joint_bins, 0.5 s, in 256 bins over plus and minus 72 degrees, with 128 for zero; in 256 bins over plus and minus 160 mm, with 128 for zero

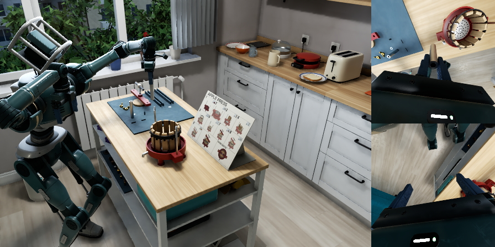R joints 127 48 -82 131 -47 99 -92, 249 -151 360, -1 0 -100, -1 100 0, 110. L joints 122 47 -98 84 -70 107 53, 479 285 376, 0 0 -100, 27 -96 0, 20. Torso joints 377. Base. Camera 1092 -1186 1000, -24 84 -49, 96 27 -1

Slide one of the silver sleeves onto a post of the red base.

128 128 128 128 128 128 128 255 127 116 124 119 131 123 129 1 128 128 128 128
